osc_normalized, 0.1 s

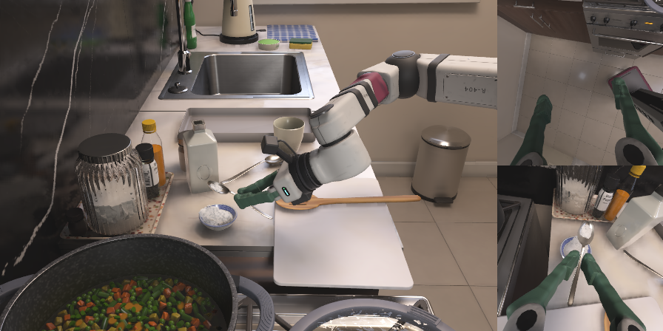R 394 -610 71, 42 -73 -54, -87 -49 -1, 5. L 291 286 330, 41 0 -91, -29 -95 -13, 100. Camera 857 -92 542, -58 -64 -50, -73 68 -1

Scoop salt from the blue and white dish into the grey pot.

[0.000, 0.000, 0.000, 0.000, 0.000, 0.000, 1.00, 0.000, 0.000, 0.000, 0.000, 0.000, 0.000, -1.00]
